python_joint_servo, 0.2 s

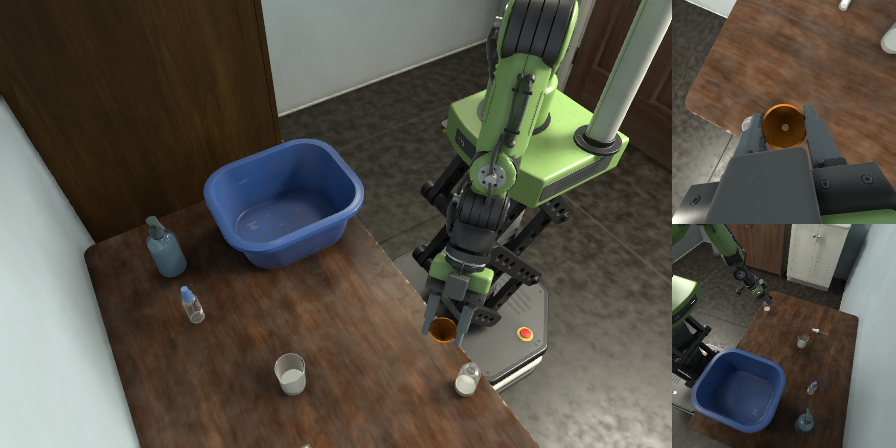R joints -39 51 -1 113 1 -20 3, 422 305 153, 47 33 -82, 58 -81 0, 44. Torso joints 282. Camera 760 596 925, -30 -58 -76, -87 49 -3
arm.servo_j([-0.675, 0.898, -0.018, 1.978, 0.014, -0.348, 0.045])
arm.gripper.move(0.044)
torso.move(0.282)

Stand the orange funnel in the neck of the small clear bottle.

arm.servo_j([-0.722, 0.912, 0.011, 1.937, -0.002, -0.321, -0.020])
arm.gripper.move(0.041)
